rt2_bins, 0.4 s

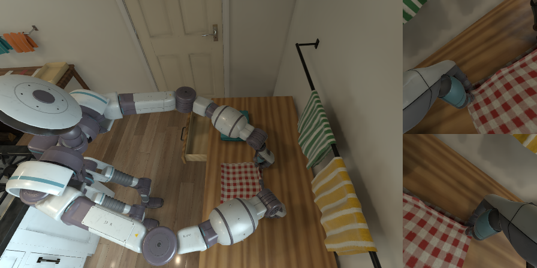R 944 -130 807, -35 1 -94, 94 1 -35, 0, tips 20 51 153, 29 66 156, 5 64 154. L 926 135 808, -34 0 -94, -94 0 34, 0, tips 22 -51 152, 30 -69 154, 6 -66 152. Base. Camera 759 -404 1886, -15 57 -81, 99 9 -12

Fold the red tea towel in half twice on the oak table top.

0 128 128 128 128 128 128 255 128 128 128 128 128 128 128 128 128 128 127 128 128 128 128 255 128 128 128 128 128 128 128 128 128 128 128 128
